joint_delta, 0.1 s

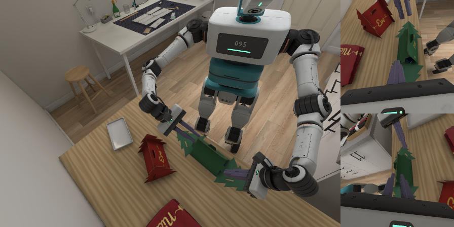R joints 63 33 -53 76 -76 82 -19, 530 -69 144, -10 72 -69, 78 -38 -50, 20. L joints 72 14 -46 34 -95 94 -84, 613 104 98, -11 -59 -80, -99 15 2, 0. Torso joints 350. Base. Camera 879 31 775, -54 -32 -78, -42 90 -9

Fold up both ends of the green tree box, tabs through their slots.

R495556490582473481622500 L492532490559481489607500 B500500500
